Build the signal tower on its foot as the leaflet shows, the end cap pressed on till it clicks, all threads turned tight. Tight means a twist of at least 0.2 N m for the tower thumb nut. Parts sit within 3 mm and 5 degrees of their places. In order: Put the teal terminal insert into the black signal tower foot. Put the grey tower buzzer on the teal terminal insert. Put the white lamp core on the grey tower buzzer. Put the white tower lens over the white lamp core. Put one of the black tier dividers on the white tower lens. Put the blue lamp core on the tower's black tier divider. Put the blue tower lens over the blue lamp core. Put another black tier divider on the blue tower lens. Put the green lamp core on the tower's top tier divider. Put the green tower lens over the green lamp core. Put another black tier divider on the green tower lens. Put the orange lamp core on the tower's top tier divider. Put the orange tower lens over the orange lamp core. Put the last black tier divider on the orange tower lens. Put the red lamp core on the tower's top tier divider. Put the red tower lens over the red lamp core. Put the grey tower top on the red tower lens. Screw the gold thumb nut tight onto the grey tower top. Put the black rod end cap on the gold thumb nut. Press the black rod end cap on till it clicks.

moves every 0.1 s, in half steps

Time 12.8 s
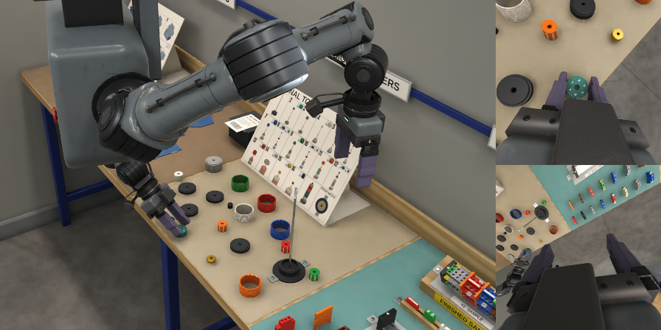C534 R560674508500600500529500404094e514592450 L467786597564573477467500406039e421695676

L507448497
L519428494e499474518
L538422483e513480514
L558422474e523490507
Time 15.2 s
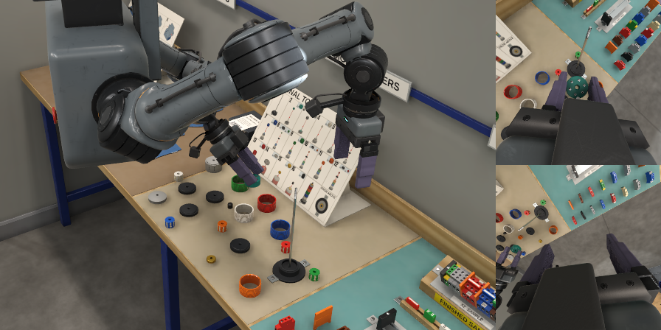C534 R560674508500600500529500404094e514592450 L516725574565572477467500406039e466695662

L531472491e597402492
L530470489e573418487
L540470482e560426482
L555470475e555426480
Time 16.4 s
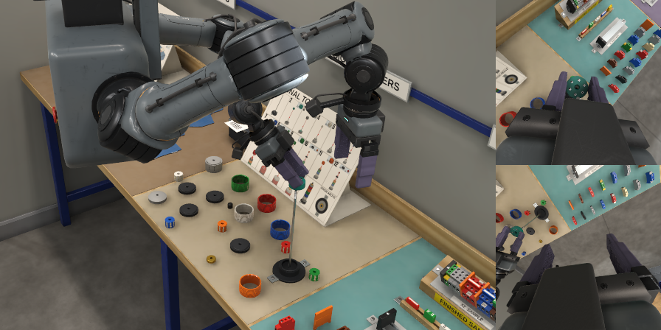C534 R560674508500600500529500404094e514592450 L542718562564573477466500406039e493665654

hold
hold
L500504500
L499508498
L499510498
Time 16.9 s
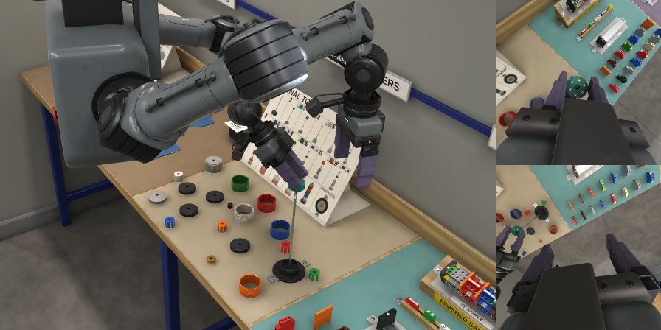C534 R560674508500600500529500404094e514592450 L542719562564573477466500406039e492666654

L501510497
L502508499
L500506500
hold
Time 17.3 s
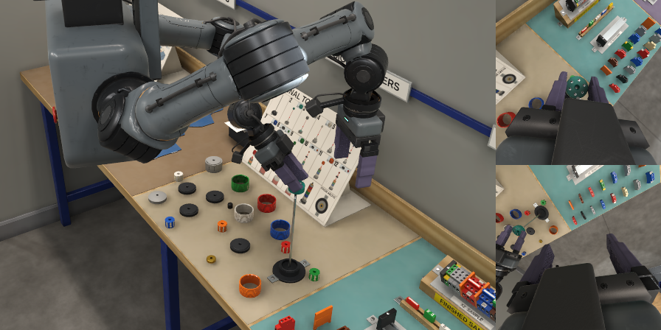C534 R560674508500600500529500404094e514592450 L542721562564573477466500406039e492667654

hold
L500512500
L500528500
L500556500e485522505
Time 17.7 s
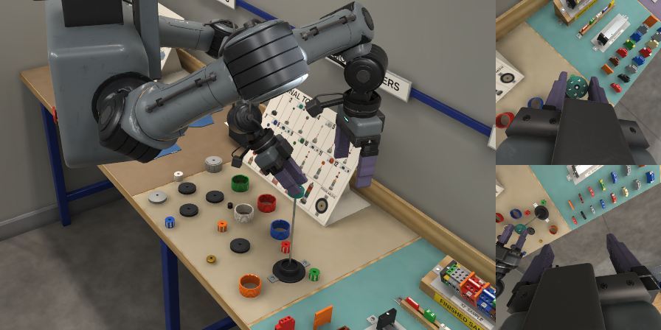C534 R560674508500600500529500404094e514592450 L542724562564573477467500406039e491669655

L500578500e482526508
L500596500e479532507
L500604500e486528498
L500606500e494524492
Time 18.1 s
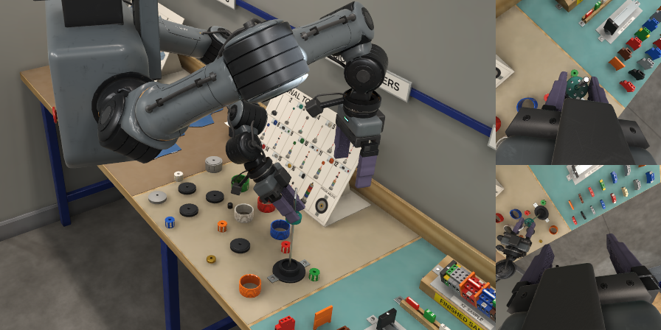C534 R560674508500600500529500404094e514592450 L542744562564573478467500406039e487675655

L500606500e500526480
L499606498e503528472
L499602498e503532468
L500592500e501532469
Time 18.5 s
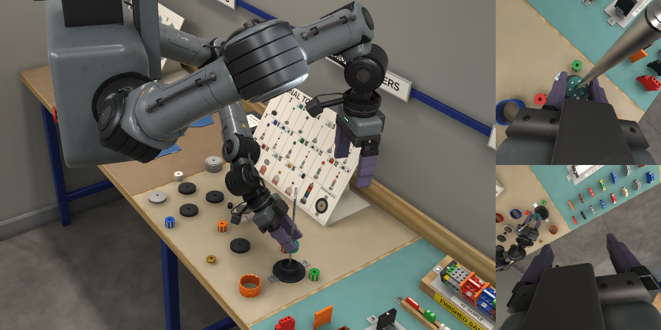C534 R560674508500600500529500404094e514592450 L542770562564573477467500406039e488682650

L499578498e499530470
L499558498e499524474
L498544501e498518481
L498528501
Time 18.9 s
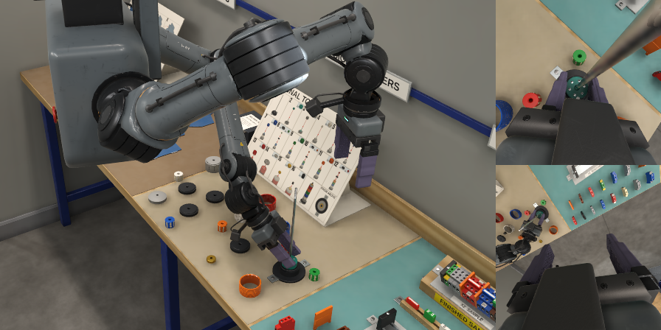C534 R560674508500600500529500404094e514592450 L542782562565573477467500406039e487687644

L500518500500500500513
hold
hold
L500502500
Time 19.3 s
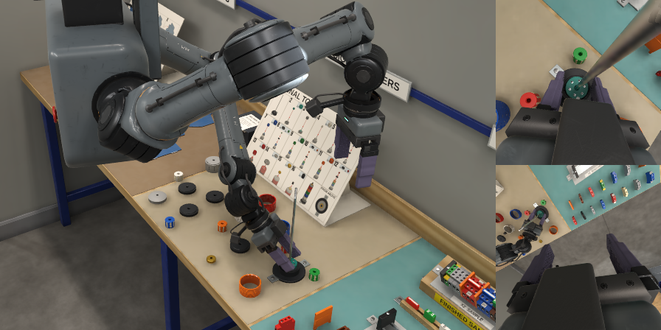C534 R560674508500600500529500404094e514592450 L542784562565573477467500406048e487688643

hold
hold
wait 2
L488494503500500500521
L474486510
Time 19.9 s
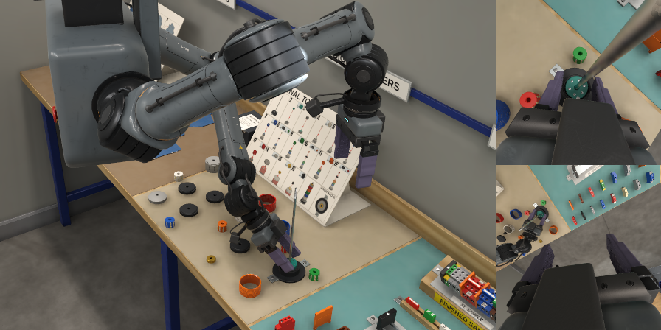C534 R560674508500600500529500404094e514592450 L542784562565573477467500406052e487688644

L452476519
L435466531500498500500
L432468553500496500500e461488566
L437476574500494500500e432502579
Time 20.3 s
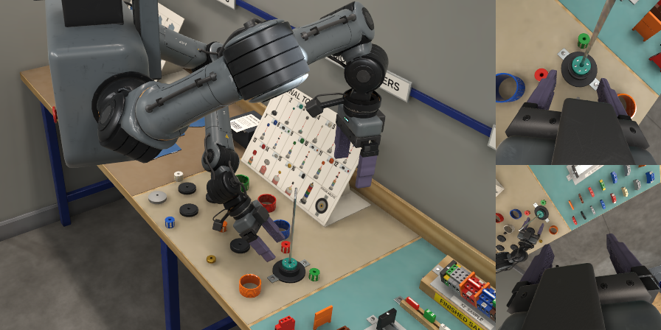C534 R560674508500600500529500404094e514592450 L529777569565573478468500405073e482685655

L447488592500492500500e408510583
L457496600500490500500e401508577
L462500605500488500500e409494567
L463500604500488500500e409486561
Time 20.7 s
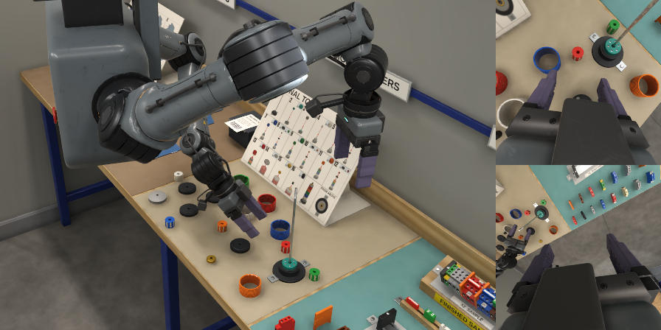C534 R560674508500600500529500404094e514592450 L520775588566573482474500403073e462685672

L463500604502490499500
L463500604501490497500
L463498604499488498500
L463498602500488500500e418466537
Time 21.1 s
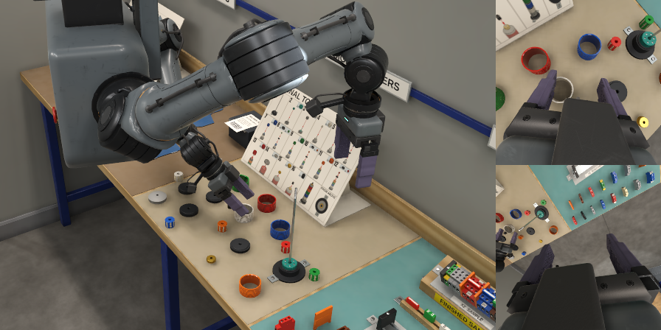C534 R560674508500600500529500404094e514592450 L511775614568573489483500401073e444679683

L463500602500488500500
L463500604500490500500
L463498604500490500500
L463498604500488500500
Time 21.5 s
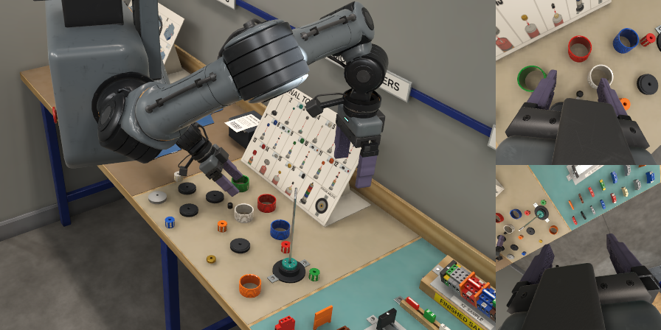C534 R560674508500600500529500404094e514592450 L504775634568573494490500400073e427670689

L463500602500488500500
L463500602500488500500e454458510
L462498605500488500500e457460506
L463498602500490500500e458464504
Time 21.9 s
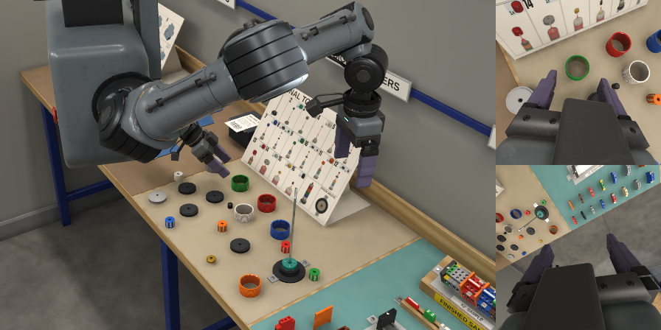C534 R560674508500600500529500404094e514592450 L494774660568573500501500400073e416661691

L466506594500490500500
L470512586500490500500
L476518568500492500500
L483524549500494500500
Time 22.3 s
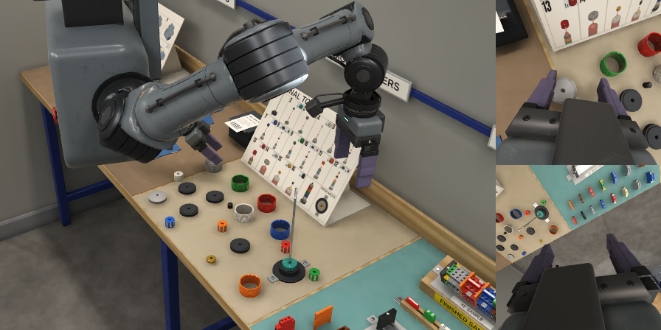C534 R560674508500600500529500404094e514592450 L488777679568573505508500400073e411658691

L489522529500496500500
L494516516
L498508505501498502500
hold
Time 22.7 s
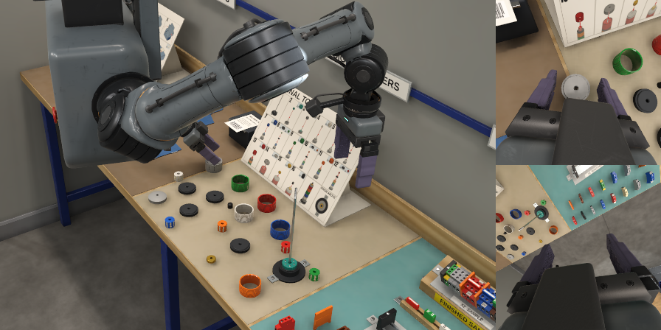C534 R560674508500600500529500404094e514592450 L486780684568573506510500400073e412660691

hold
hold
L498508501
L496516500
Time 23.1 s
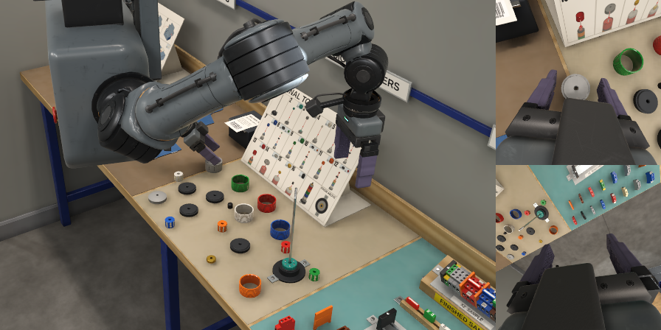C534 R560674508500600500529500404094e514592450 L486781684568573507510500401073e413660691

L497524499
L499528498
L500524500
L500516500502500499478
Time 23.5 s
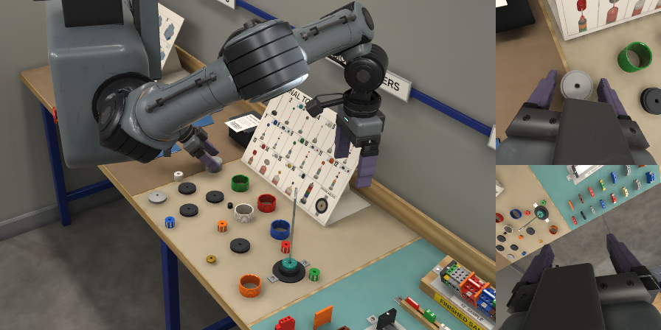C534 R560674508500600500529500404094e514592450 L486786683568573507510500400073e416664691

L500506500
L500504500500500500500
hold
hold
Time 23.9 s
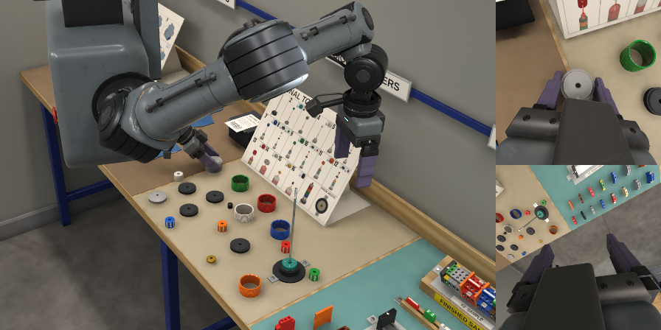C534 R560674508500600500529500404094e514592450 L486788684568573507510500401055e417665690

hold
hold
L500500500500500500495
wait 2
L500486500
L501470497
L506448489500502500500
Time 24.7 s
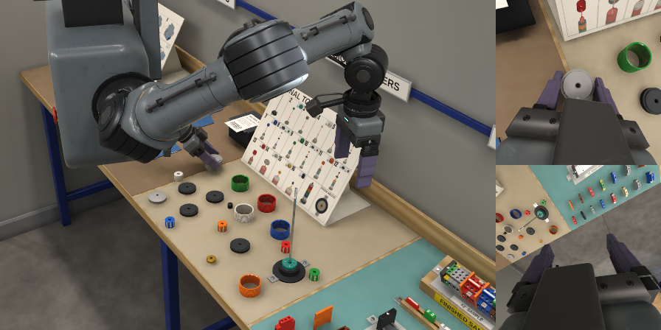C534 R560674508500600500529500404094e514592450 L486784683568573507510500401055e415663691

L515430474
L525430449500506500500
L536438425499510498500
L542446413499510498500
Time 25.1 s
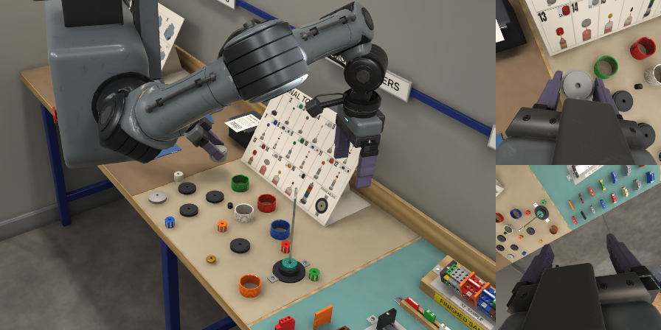C534 R560674508500600500529500404094e514592450 L489771675568573505507500400055e408655691

L542448413500510500500
L543448415500510500500
L542448413500510500500
L541448411498510501500
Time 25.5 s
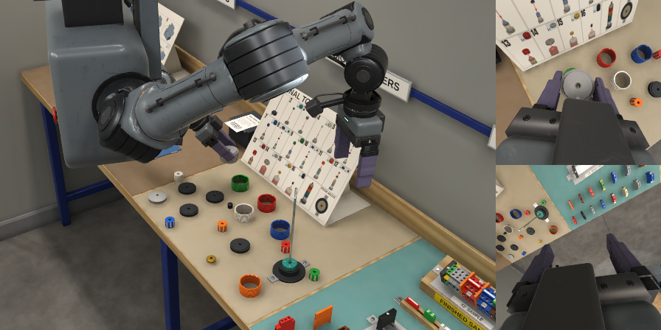C534 R560674508500600500529500404094e514592450 L500758653568573499498501400055e410655692

L542448413498510501500
L541448416500510500500
L542448413499510498500
L542448413500510500500e560514502
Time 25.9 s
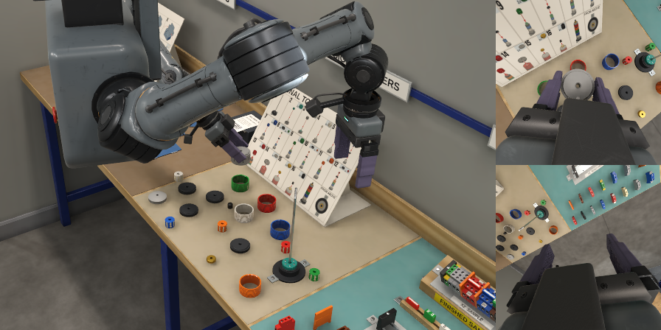C534 R560674508500600500529500404094e514592450 L508748636568573494492500400055e418658692

L542448413500510500500e574510500
L542448413500510500500
L540450414500510500500
L542450413498510501500
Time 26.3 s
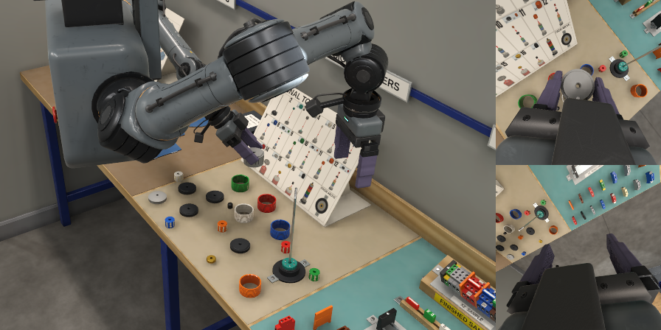C534 R560674508500600500529500404094e514592450 L518735614568573489483500401055e436661691

L542448413498510501500
L541448416500510500500e631488459
L541448416501510502500e637476445
L541448416501510502500e630472433
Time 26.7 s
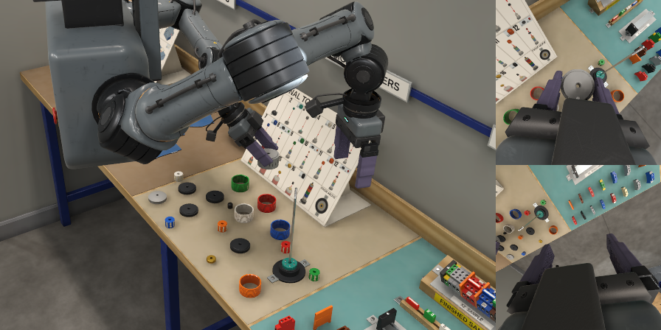C534 R560674508500600500529500404094e514592450 L526725597567573483476500403055e464659682

L541452416500508500500e616470426
L536466420500506500500e597476428
L533478426500506500500
L531492433
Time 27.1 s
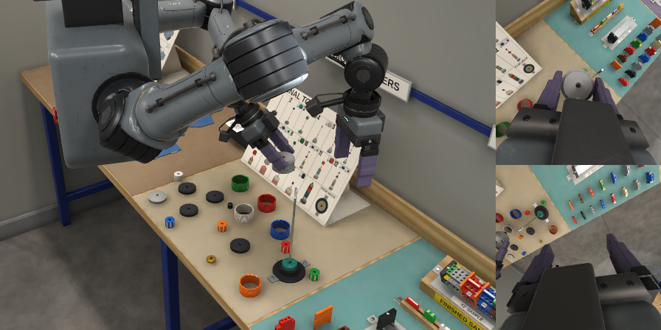C534 R560674508500600500529500404094e514592450 L535715577565573479469500405055e485654667

L528502441500504500500
L526508445
L521512453500502500500
L516510467e521502469
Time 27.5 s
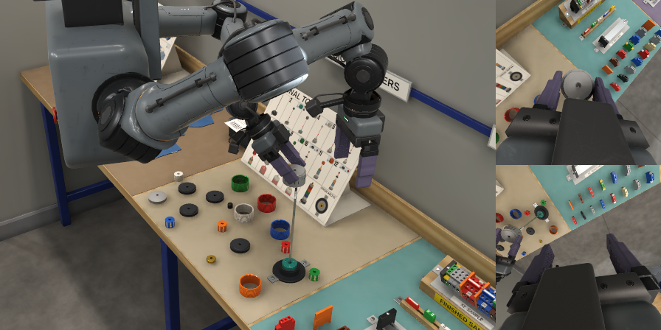C534 R560674508500600500529500404094e514592450 L541717565565573478467500405055e494656655

L509506481
L503502492
hold
L500500500
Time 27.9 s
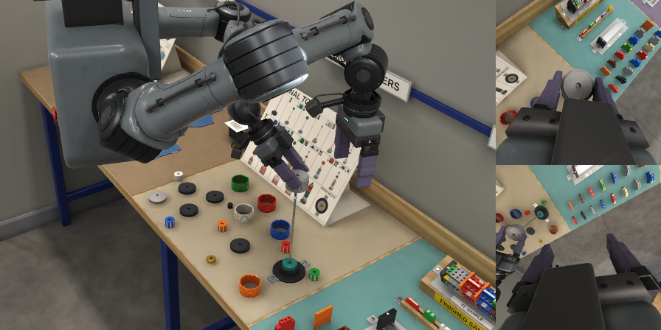C534 R560674508500600500529500404094e514592450 L542718562565573478467500405055e496656653

hold
L500502500
L500510500
L500520500
L500524500
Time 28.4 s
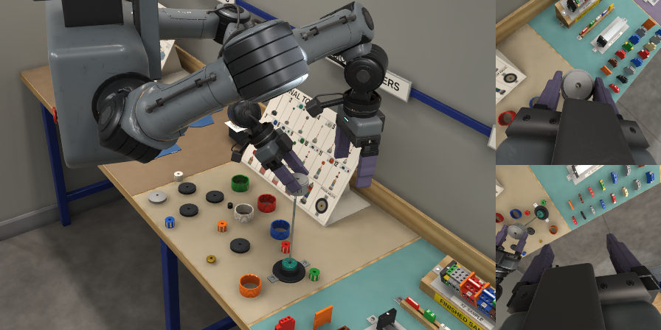C534 R560674508500600500529500404094e514592450 L542721562565573478467500405055e495657653

L500524500
L501526502
L500534500
L502558499e489526505
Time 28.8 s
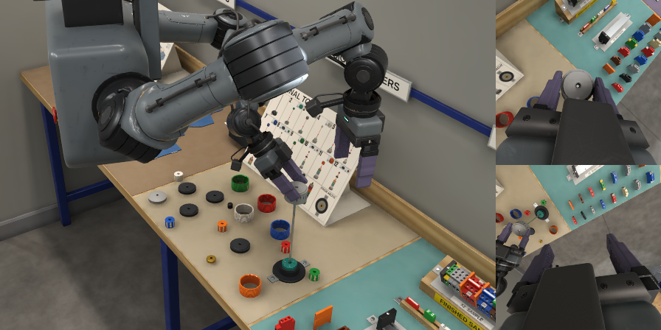C534 R560674508500600500529500404094e514592450 L542728562565573478467500405055e494662654

L502574499e489528505
L502588499e489534500
L502596499e491534495
L500598500500502500500e496530486
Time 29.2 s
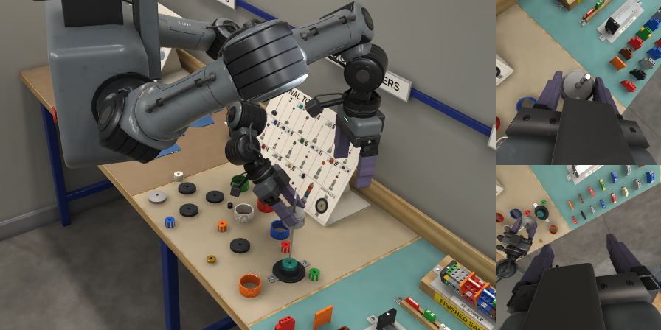C534 R560674508500600500529500404094e514592450 L542745562565573478468500405055e492669653

L500600500e502528479
L499598498e505532472
L499594498e503536468
L500582500e501534469
